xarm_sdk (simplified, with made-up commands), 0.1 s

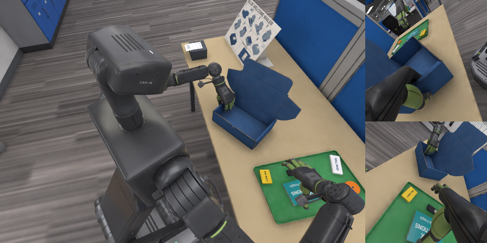R 424 -361 877, -1 0 -100, 45 90 0, 96, tips 15 -36 106, 21 130 107, 4 130 108, -12 131 105, -31 125 83. L 505 123 818, -1 0 -100, -1 100 0, 3, tips 15 -39 123, 18 -58 125, 3 -56 124, -12 -55 121, -27 -56 109. Base. Camera -19 -348 1664, 29 51 -81, 82 -57 -7
right.set_servo_cartesian([423.6, -361.1, 877.5, -179.8, -0.3, 153.6])
right.set_gripper_position(850)
right.move_thumb(15.0, -36.0, 106.0)
right.move_index(21.3, 129.7, 106.9)
right.move_middle(3.6, 129.9, 108.2)
right.move_ring(-12.3, 131.0, 104.7)
right.move_little(-30.8, 125.1, 83.3)
left.set_servo_cartesian([504.8, 123.4, 817.8, 179.7, -0.3, -179.3])
left.set_gripper_position(25)
left.move_thumb(14.9, -39.3, 122.7)
left.move_index(18.5, -57.9, 124.6)
left.move_middle(3.0, -56.4, 123.7)
left.move_ring(-12.3, -54.7, 120.7)
left.move_little(-27.1, -55.8, 108.9)
base.move(0.0, 0.0, 0.0)

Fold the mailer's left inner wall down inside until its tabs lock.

right.set_servo_cartesian([423.4, -360.7, 877.7, -179.8, -0.2, 153.6])
right.move_thumb(14.9, -36.0, 106.1)
right.move_index(21.3, 129.1, 107.1)
right.move_middle(3.7, 130.0, 108.1)
right.move_ring(-12.4, 131.1, 104.6)
right.move_little(-30.8, 125.4, 83.3)
left.set_servo_cartesian([504.6, 123.7, 818.2, 179.8, -0.2, -179.3])
left.set_gripper_position(0)
left.move_thumb(17.5, -71.1, 105.9)
left.move_index(20.0, -35.8, 114.0)
left.move_middle(4.2, -47.6, 119.0)
left.move_ring(-11.8, -50.8, 119.0)
left.move_little(-27.2, -55.8, 108.9)
base.move(11.1, -39.8, 2.8)
